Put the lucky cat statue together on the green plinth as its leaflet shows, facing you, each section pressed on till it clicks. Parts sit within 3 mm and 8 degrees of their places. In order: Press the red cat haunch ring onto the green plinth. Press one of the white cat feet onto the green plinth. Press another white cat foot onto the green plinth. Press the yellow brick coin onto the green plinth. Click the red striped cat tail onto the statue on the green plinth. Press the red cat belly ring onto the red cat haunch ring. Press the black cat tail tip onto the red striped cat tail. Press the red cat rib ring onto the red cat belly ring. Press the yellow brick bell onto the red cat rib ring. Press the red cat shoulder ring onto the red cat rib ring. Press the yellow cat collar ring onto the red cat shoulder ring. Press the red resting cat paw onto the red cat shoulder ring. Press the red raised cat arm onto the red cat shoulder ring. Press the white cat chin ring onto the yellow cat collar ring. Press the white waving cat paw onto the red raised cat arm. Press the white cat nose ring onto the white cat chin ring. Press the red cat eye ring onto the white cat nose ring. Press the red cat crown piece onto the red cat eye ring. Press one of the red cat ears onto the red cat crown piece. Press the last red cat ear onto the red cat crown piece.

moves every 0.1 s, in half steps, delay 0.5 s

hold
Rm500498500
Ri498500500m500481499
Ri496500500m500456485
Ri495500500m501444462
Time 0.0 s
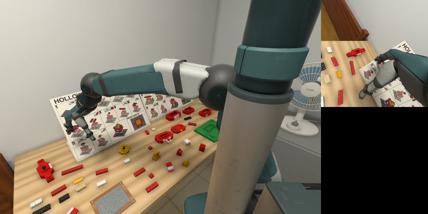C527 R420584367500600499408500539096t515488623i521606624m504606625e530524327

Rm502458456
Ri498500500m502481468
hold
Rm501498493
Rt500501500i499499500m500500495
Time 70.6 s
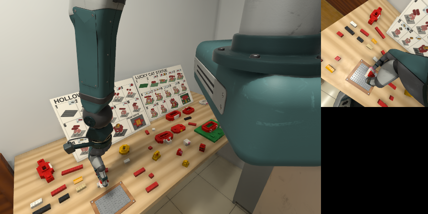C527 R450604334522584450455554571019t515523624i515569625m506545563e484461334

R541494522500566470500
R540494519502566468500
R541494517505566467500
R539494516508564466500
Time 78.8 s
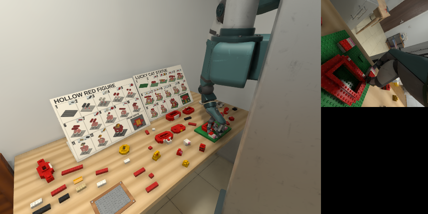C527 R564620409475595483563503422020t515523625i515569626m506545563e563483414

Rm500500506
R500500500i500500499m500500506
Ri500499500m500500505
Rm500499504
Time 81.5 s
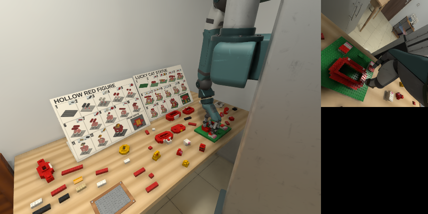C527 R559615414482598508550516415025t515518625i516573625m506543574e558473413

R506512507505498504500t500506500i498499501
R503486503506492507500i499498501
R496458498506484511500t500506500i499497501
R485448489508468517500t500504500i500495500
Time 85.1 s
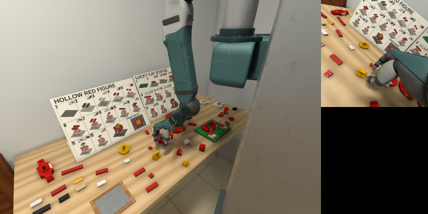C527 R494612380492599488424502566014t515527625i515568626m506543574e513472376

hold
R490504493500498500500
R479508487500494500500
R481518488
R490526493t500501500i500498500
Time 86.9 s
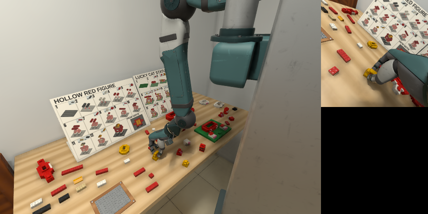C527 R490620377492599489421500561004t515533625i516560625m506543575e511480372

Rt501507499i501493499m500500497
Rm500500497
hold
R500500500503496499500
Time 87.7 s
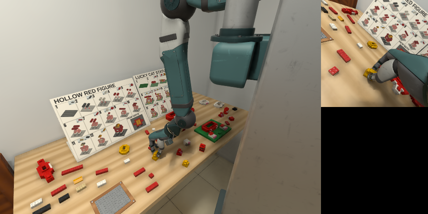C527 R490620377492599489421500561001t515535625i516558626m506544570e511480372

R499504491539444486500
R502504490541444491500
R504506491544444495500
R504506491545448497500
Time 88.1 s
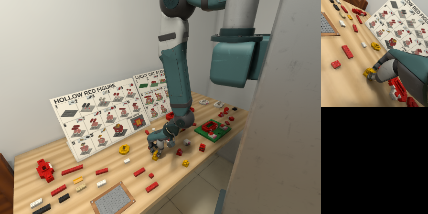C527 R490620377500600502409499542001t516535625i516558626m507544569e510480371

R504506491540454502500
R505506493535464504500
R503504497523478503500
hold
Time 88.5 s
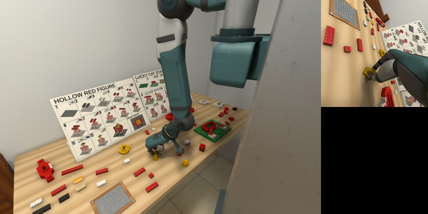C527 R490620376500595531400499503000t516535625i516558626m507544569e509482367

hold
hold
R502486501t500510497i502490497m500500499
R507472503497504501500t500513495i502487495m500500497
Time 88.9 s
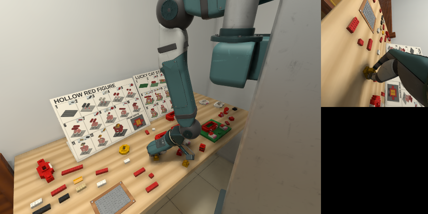C527 R490620376488585552403500478000t515535625i516558626m507544569e508487365

R523466516493514501500
R548470531486526498500m500500497
R573474548478540495500t502513496m500500497
R592476561473550491500
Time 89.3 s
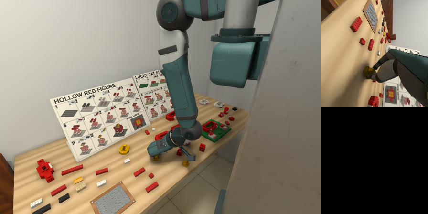C527 R490620376488584552403500477000t515535625i516558626m507544569e508486365

R601480569470556489500
R604482572470560489500m500501499
R607482576473564493500
R608480578475568498500
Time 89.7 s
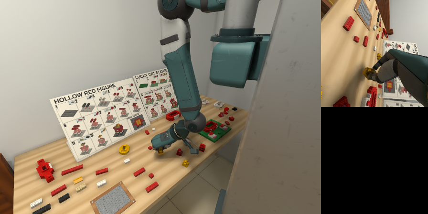C527 R499613381497589546400500494000t514536625i516557626m507544565e511479372

R606474584481570505500
R607470585489570511500
R612478574502556510500
R621494558514538504500
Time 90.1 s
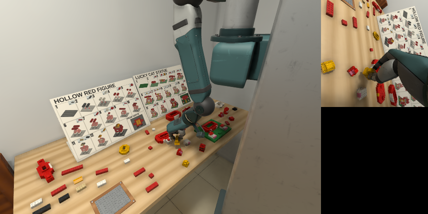C527 R520610394517596523406509534000t514536625i516557626m507545563e523470390

R625514538523518492500
R623526522529504484500
R610532507527494477500
R592532502525490476500
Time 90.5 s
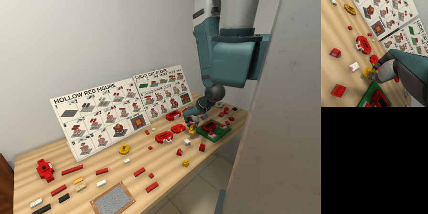C527 R540605409518598506430508571000t514536625i516557626m507545563e543464406

R568532498520492478500
R546528498513494484500
R525518498
hold
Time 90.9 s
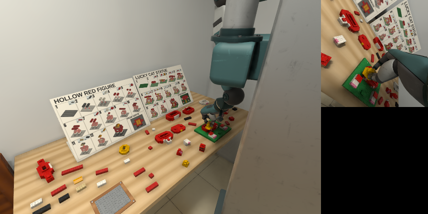C527 R564609414526594521435501576000t514536625i516557626m507545563e563475415

R504500502501500498500
R502500501
hold
R500500500499502502500
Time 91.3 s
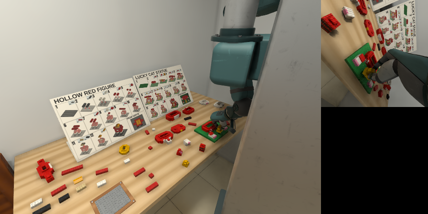C527 R574614414535588531432502573000t514536625i516557626m507545563e571485416

R499500502495508507500
R499502502491514511500
R499504502492512509500
R499506502t503513496m500500499
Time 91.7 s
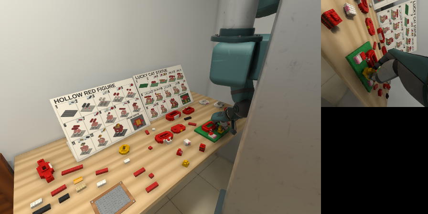C527 R574614415536588531432502573000t514536625i516557626m507545563e571485416

R500506500
R500508500
R500508500
R500508500
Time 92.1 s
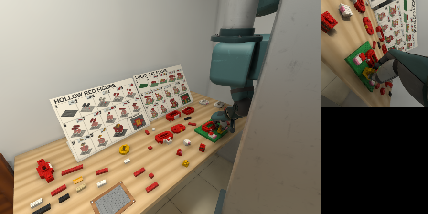C527 R574615415533591525437502578000t514536625i516557626m507545563e572483416

R500506500
R502506501
R503504499
R503504499
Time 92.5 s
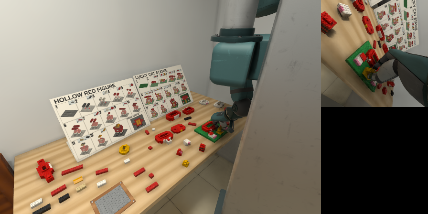C527 R574616415533591524437502578000t515535625i516557626m507545562e572485416

hold
hold
hold
R500508500t503520493i503482493m500500501
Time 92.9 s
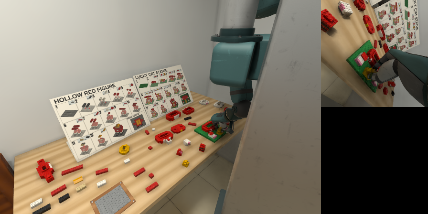C527 R574617415533591525437502578000t515535625i516557626m507545562e572486416

R500512500t504527489i505474488
R500516500t505528488
R500520500
R500520500t504528488
hold
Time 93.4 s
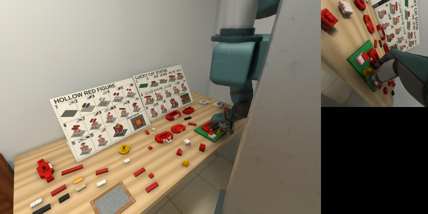C527 R574617415533591525437502578000t515535625i516557626m507545562e572486416

hold
R500508500
R500500500t503521492i504480491m500500499
R500498500t501507498i501492498m500500499
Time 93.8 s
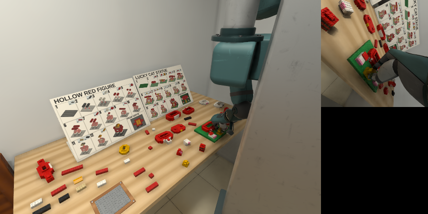C527 R574618415533591525437501578000t514536624i516557626m507545563e572487416

R500496500498500499500t500499500i500501500m500500501
Rt500497500i500503500m500500501
Rt500495500i500505500
Rt500492499i499509499m500501503
Rt501494499i499507499m500499507
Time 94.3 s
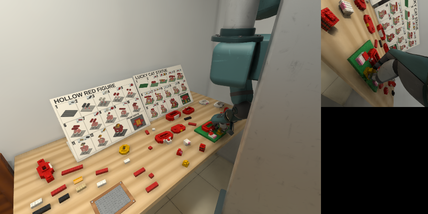C527 R574618415533591525437501578000t514536625i516557626m507545563e572487416

Rt501497500i499504500m500499504
Rm500497505
R500496500t501494500i500506500m499499504
R500472500499502502500t500493500i500506500
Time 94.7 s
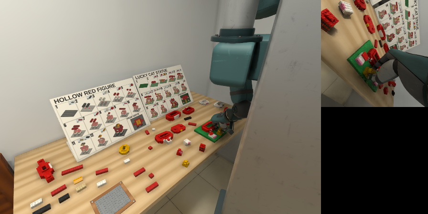C527 R574618415533591524437502578006t514532625i516561626m507545564e572486416

R498448499496506505500t500494500
R493442495484524517500t500497500m500501502
R487450490470544531500
R483464489461558536500
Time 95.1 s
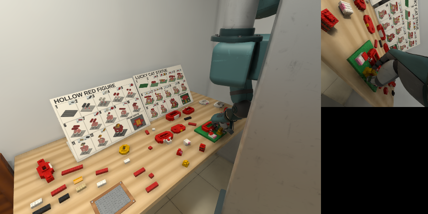C527 R574617415533591524437502578013t515527624i515567626m507543570e572486416

R482476486459564535500
R481486483458568532500
R481490483458570528500
R481492483459572524500
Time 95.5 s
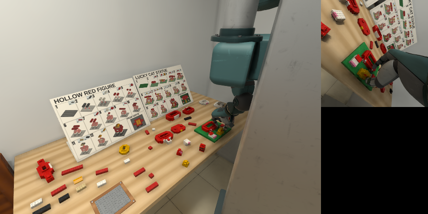C527 R573608414527595514446503584023t515521624i515573626m506543573e572472417

R481494483460574518500
R482496481460574513500
R480498481462574508500
R479498478462574501500
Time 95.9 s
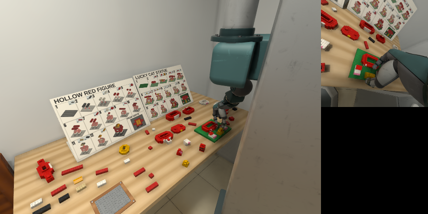C527 R568604409501598479486521597023t515520624i515573626m506544574e571460415

R479500478462572497500
R480500476465572491500
R477500477467570486500
R475500476467568480500
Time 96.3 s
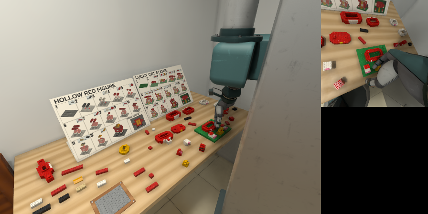C527 R563602404473587459530548582023t515521624i515573626m506544574e569456414

R474500474470564474500
R472502475473560467500
R472504475475558461500
R472506475479554456500
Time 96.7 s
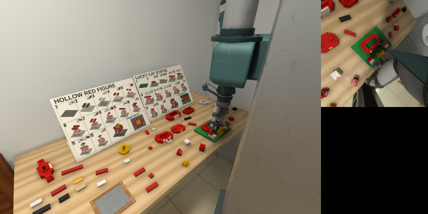C527 R558602400454578457565562543023t515521624i515573626m506544574e563455412

R471506477484550452500
R471512477487546449500
R474518478491540449500
R479530482496530457500
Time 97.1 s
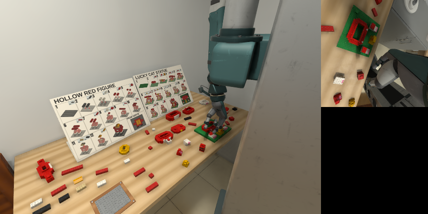C527 R553602395452579463586551496023t515521624i515573626m506544574e553457409

R485538489498520469500
R494528493500510485500
hold
R502500501500500500500
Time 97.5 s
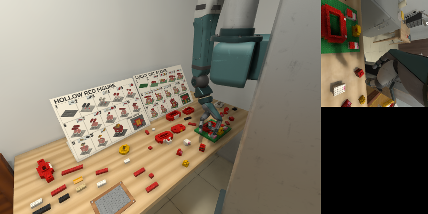C527 R547605390469590469590517461023t515521624i515573626m506544574e541464404

R502500501
hold
R500502500
R502514501497498501500
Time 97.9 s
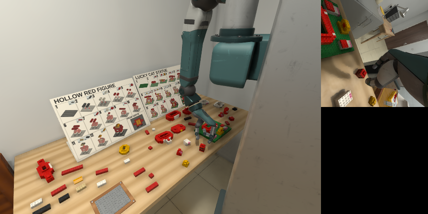C527 R545610388483594471587500450023t515521624i515573626m506544574e536472402

R502530501497496503500
R501542503
R499542502t500501500i500498500
R500536500500500500500t501505500i501494499m500500499
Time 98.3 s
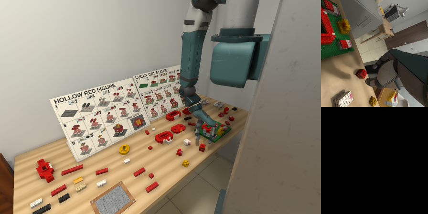C527 R545611388483594471587500450023t515521624i515573626m506544574e537473402

R501528498t500503500i500497500m500500501
R501516498t500504499i500495499m500500499
Rt500499500i499500500m500500501
Rt500500501
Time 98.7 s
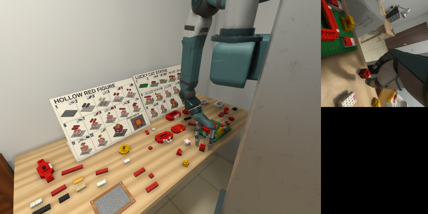C527 R545617388482593469587500451023t515521624i515573626m506544574e537480402

Rt500503500i500496500
Rt500504500
Rt500506500
Ri500496500
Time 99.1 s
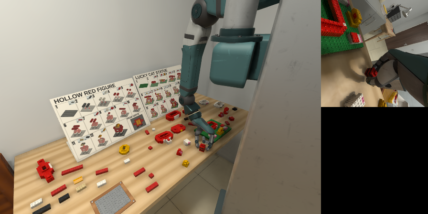C527 R545622388483593469587500451017t515525624i515568625m506543574e537484402

Rt500504500i500496500
Rt500502499i500497499m500500499
Rt500503499m500500497
Rt500505499i501495499
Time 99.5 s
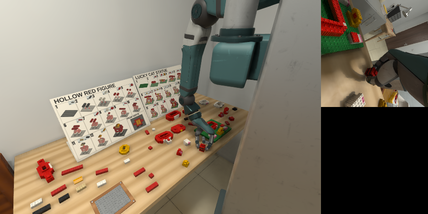C527 R545622388482593469587500451012t515527624i515565625m506543574e537484402

Rm500500497
Rm500500497
hold
R500500500497498501500
R501502503489490506500
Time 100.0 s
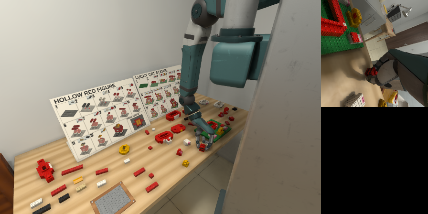C527 R545622388482593469587500451011t515528624i515564625m506544573e537484402

R502504505477482512500
R501506507470478514500
R501506507471480512500
R500504504482488507500
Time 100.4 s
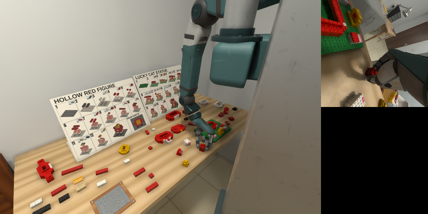C527 R545622388482593468588500452010t515529625i516564626m506544569e537484402

hold
hold
hold
R500486500t502509498i501492498m500500498
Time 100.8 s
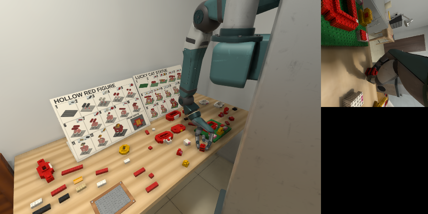C527 R545622388481584450593500464010t515529625i515564626m506544569e540490403

R502470501500498504500t502511497i501489497m500500497
R507458509502494516500t502512497m500500497
R513456521503490529500m500500497
R520462535507482544500i502489497m500500497
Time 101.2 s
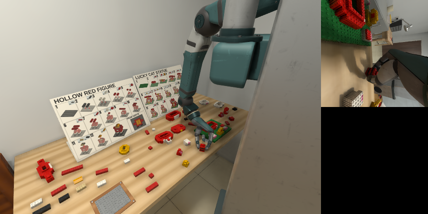C527 R545622389481582447594500466010t515529625i516564626m506544569e541491403

R527470544512472553500
R528478547515464556500
R529482549521458552500t501511497m500501499
R525486548525454548500
